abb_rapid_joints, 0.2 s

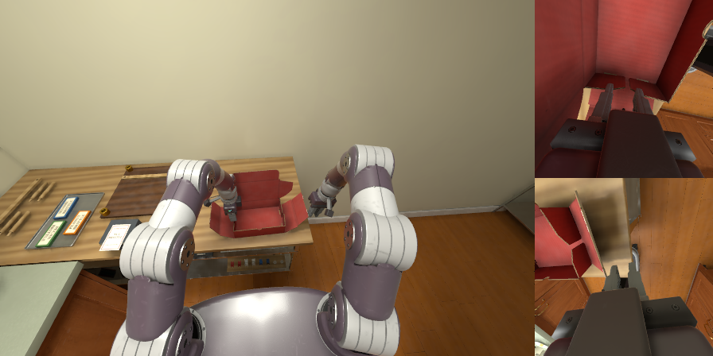R joints 15 38 32 81 21 34 -34, 467 -252 102, 0 20 -98, 3 -98 -20, 18. L joints -11 46 29 72 0 32 -76, 508 102 78, 2 0 -100, -100 -4 -2, 38. Torso joints 870. Base. Camera 18 -8 845, 67 -6 -74, -9 -100 0
T_ROB_R: MoveAbsJ [14.9,38.2,31.6,81.0,20.5,34.1,-33.9], vmax, fine, tool0;
T_ROB_R: g_MoveTo 18.4;
T_ROB_L: MoveAbsJ [-11.0,46.5,28.5,72.4,-0.5,31.6,-76.4], vmax, fine, tool0;
T_ROB_L: g_MoveTo 37.9;
Set_torso [869.9];
Set_base [0.0,0.0,0.0];

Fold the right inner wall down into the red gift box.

T_ROB_R: MoveAbsJ [16.2,42.3,33.0,76.4,36.6,42.7,-48.7], vmax, fine, tool0;
T_ROB_R: g_MoveTo 29.8;
T_ROB_L: MoveAbsJ [-10.9,48.1,28.3,71.3,-0.4,31.9,-76.7], vmax, fine, tool0;
T_ROB_L: g_MoveTo 39.2;
